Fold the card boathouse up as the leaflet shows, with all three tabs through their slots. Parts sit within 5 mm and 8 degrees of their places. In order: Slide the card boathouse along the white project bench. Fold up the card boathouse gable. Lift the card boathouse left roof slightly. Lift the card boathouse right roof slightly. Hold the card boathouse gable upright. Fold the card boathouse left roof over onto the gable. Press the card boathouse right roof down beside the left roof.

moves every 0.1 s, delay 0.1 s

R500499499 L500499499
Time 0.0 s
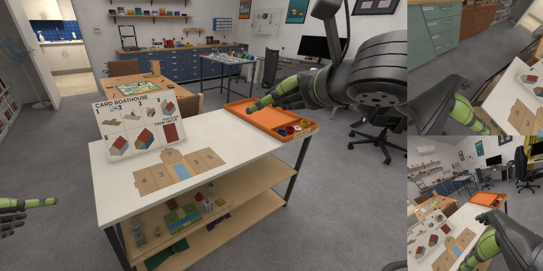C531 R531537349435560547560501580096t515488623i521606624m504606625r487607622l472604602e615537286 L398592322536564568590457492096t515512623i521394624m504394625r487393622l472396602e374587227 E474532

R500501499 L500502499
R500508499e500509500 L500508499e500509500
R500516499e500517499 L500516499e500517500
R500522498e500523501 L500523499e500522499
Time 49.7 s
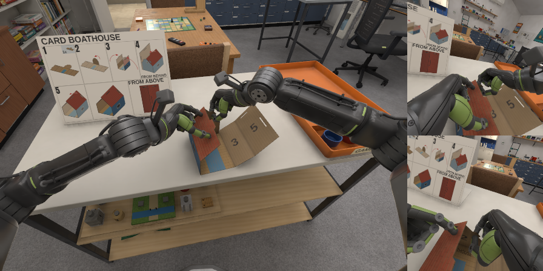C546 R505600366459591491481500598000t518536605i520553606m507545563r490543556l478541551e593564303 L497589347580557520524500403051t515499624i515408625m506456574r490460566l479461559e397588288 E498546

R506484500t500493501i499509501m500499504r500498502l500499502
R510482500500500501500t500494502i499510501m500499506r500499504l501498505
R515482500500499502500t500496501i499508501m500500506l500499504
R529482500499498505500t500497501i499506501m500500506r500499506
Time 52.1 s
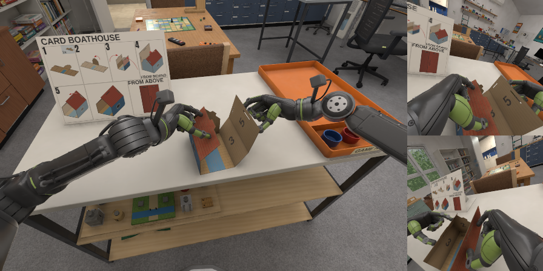C546 R524589351418553478474500597037t515511613i515583614m507544574r490540566l478539560e616570279 L497589347580557520524500403051t515499624i515408625m506456574r490460566l479461559e397588288 E498546

R470496491e493495512
R484498495
hold
hold
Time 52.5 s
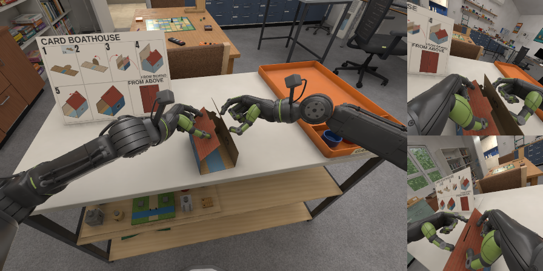C546 R513588348418553478474500597037t515511613i515583614m507544574r490540566l478539560e614569282 L497589347580557520524500403051t515499624i515408625m506456574r490460566l479461559e397588288 E498546

hold
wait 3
L499498499
hold
hold
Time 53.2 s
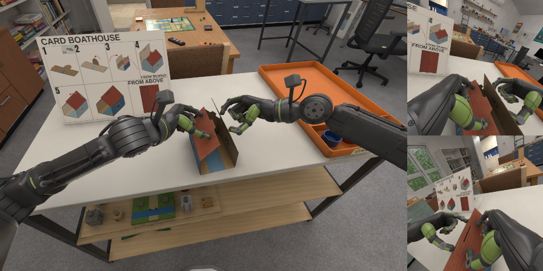C546 R513588348418553478474500597037t515511613i515583614m507544574r490540566l478539560e614569282 L497589347580557519524500403051t515499624i515408625m506456574r490460566l479461559e397588288 E498546

hold
R496500498
R493501497500500499500
R489501497500501498500
R488502497501501498500
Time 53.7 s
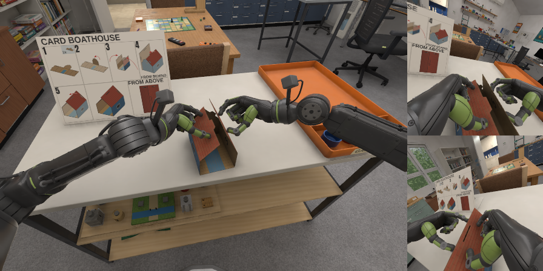C546 R511589347419554479475500597037t515511613i515583614m507544574r490540566l478539560e613569284 L497589347580557520524500403051t515499624i515408625m506456574r490460566l479461559e397588288 E498546

R488503496501500498500
R490504496501500498500
R492503497501500498500
R494502498500500498500
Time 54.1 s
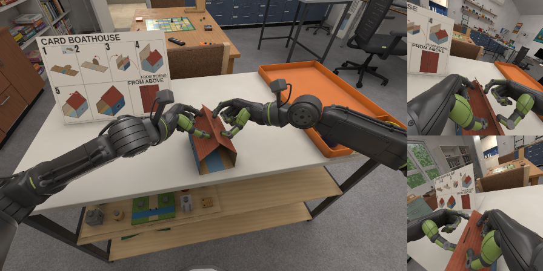C546 R507590347420557480475500597038t515511613i515583614m507544574r490540566l478539560e611569286 L497589347580557519524500403051t515499624i515408625m506456574r490460566l479461559e397588288 E498546

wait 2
Rt501500501
hold
L500500499
R502498499 L496497498
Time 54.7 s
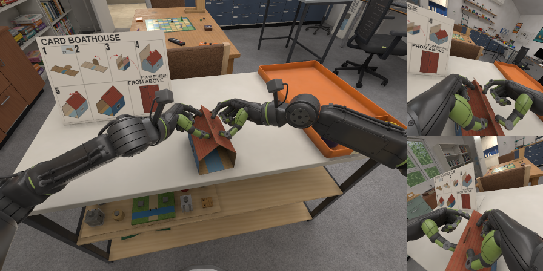C546 R506591347421557479475500597038t515511613i515583614m507544574r490540566l478539560e611568286 L497588347580557519524500403051t514499624i515408625m506456574r490460566l479461559e396588288 E498546

R507493500 L492492496
R515481503 L484482495
R522470504t500498503i500504506 L477471493t500505500i500495500e480478495
R525464505t500490510i499516511 L474464492t500511500i500491500e477472494
